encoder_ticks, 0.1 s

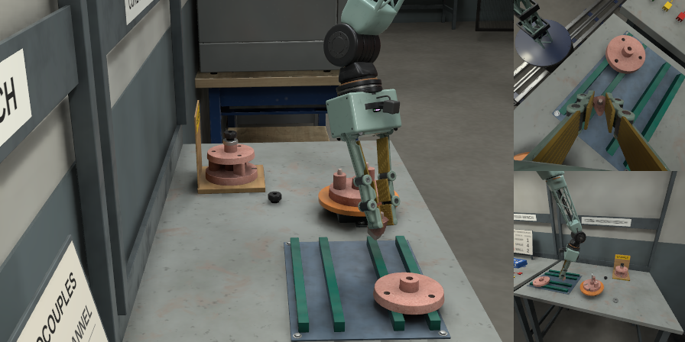R joints 24 53 101 23 46 15, 705 -198 101, -14 37 -92, 85 51 7, 23. Torso joints 280. Base. Camera 943 1118 683, 0 -94 -35, -100 0 -2
2322,2648,3196,2310,2571,2218,23,280,0,0,2048

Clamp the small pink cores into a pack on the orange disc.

2304,2641,3189,2226,2563,2208,14,280,0,0,2048
